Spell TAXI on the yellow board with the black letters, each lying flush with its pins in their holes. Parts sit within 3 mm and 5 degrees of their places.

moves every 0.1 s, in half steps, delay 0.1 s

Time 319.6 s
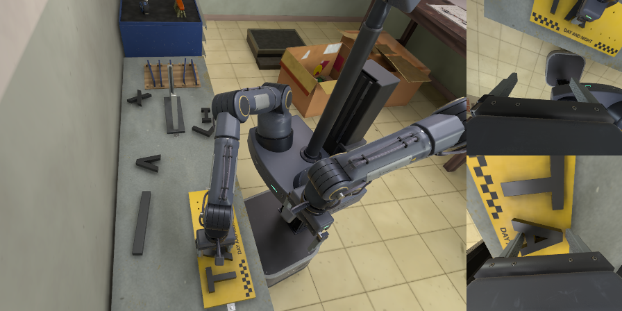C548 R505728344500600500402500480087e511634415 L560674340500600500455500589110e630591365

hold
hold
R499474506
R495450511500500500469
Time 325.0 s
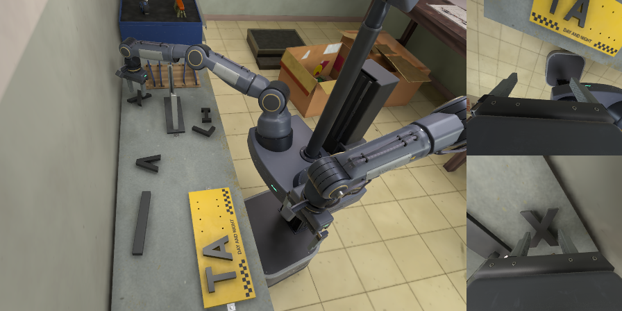C548 R407721532500600500407500536056e482652510 L560674341500600500455500589110e630591365

hold
R506502496
R510508493
R510514493
R506518496
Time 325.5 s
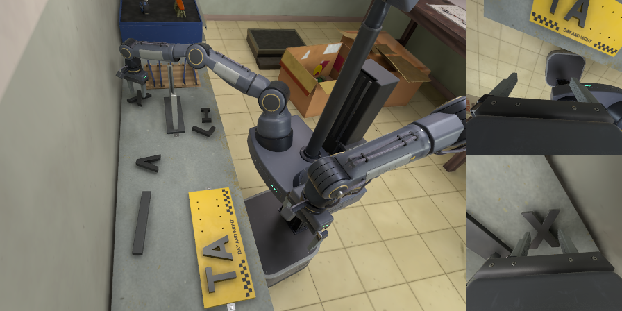C548 R408723532500600500407500536056e483650511 L560674341500600500455500589110e630591365

R503520497
R503520499500500500465
R502514501
R502506501
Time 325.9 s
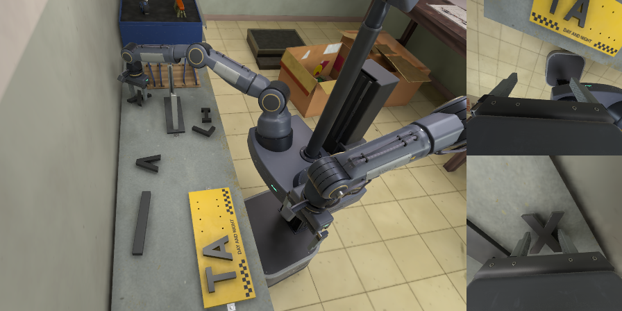C548 R408727531500600500407500536056e482652511 L560674341500600500455500589110e630591365

hold
hold
hold
hold
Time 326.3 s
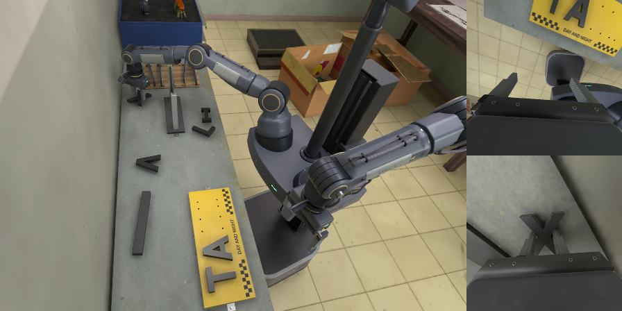C548 R408728531500600500407500536034e482652511 L560674341500600500455500589110e630591365

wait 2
R502472495500502500500
R505448489
R513424471500504500500
R522420451500508500500
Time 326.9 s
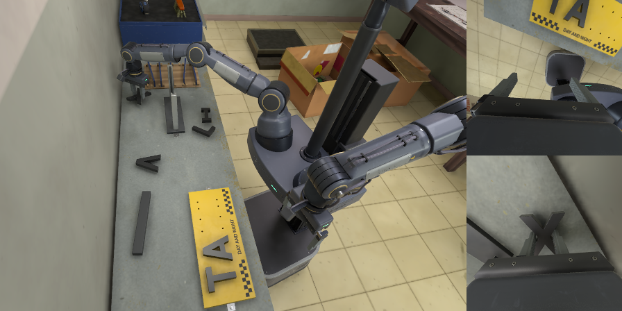C548 R408723530500600500407500537034e483648511 L560674341500600500455500589110e630591365

R533430427500514500500
R539450408500516500500
R544468397500518500500
R546478393500518500500e530436476
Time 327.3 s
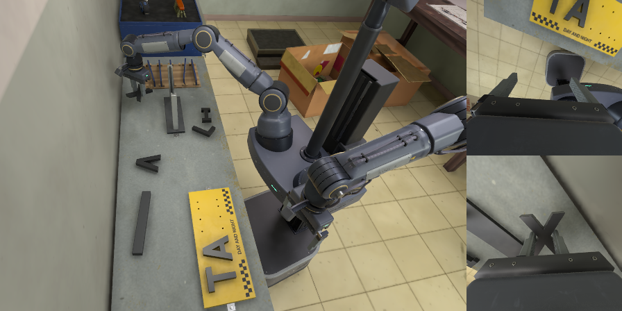C548 R415709514500600500411500546034e491625506 L560674341500600500455500589110e630591365

R547486394498518499500
R548486392498518499500
R548488397500518500500
R551488396500518500500
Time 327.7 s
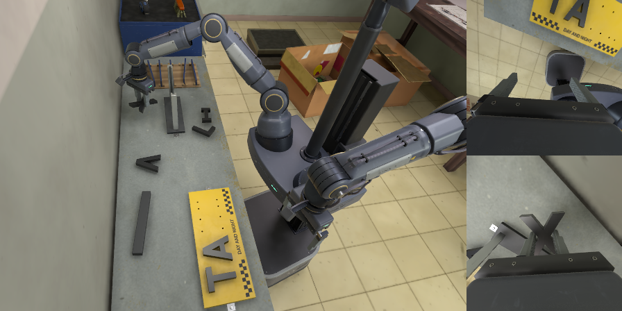C548 R425706492500600500418500557034e497615500 L560674341500600500455500589110e630591365

R552490398500518500500
R553492397498518499500
R555496397499518497500
R557496396498518499500
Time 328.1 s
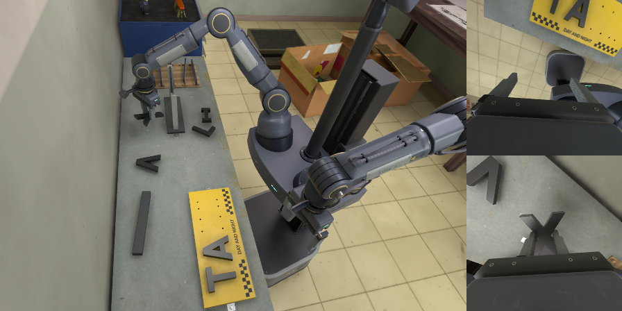C548 R435705470500600500426500567034e500608493 L560674341500600500455500589110e630591365

R561498398500518500500
R560500404500518500500
R562502401500518500500
R563502403500516500500
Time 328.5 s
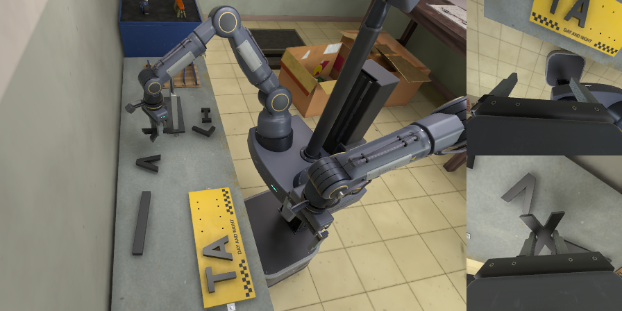C548 R447705449500600500436500576034e503604484 L560674340500600500455500589110e630591365

R564504406498516499500
R564504406498518499500
R564506406500518500500
R567506403500516500500
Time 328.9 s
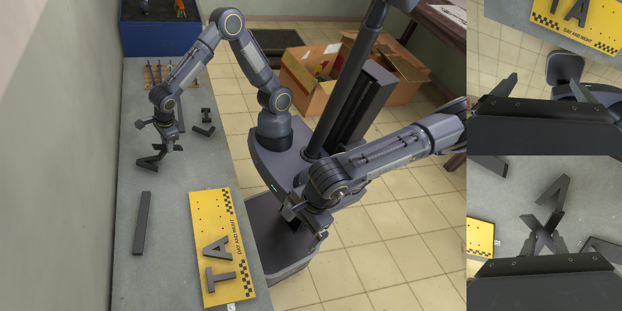C548 R460706429500600500445500584034e505602474 L560674340500600500455500589110e630591365

R567506405500516500500
R567504405498518499500
R567504405498518499500e505506441
R566504407498516499500
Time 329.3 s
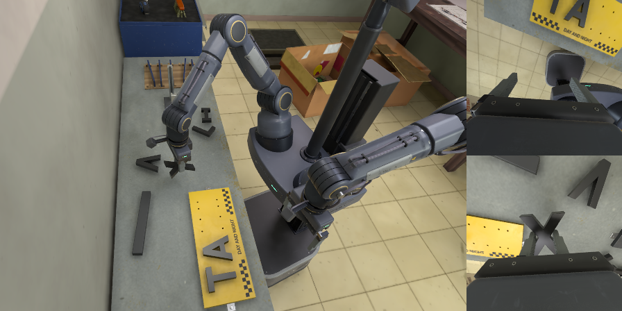C548 R474708409500600500456500590034e506602462 L560674340500600500455500589110e630591365

R568506408500516500500
R568508408500516500500
R568508406500518500500
R567510409498518499500
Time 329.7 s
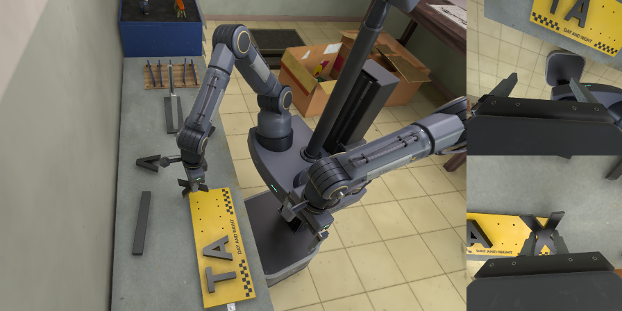C548 R488709389500600501467499594034e510605447 L560674340500600500455500589110e630591365

R563518414497516501500
R557532422499512502500
R542544444500510500500
R529552465
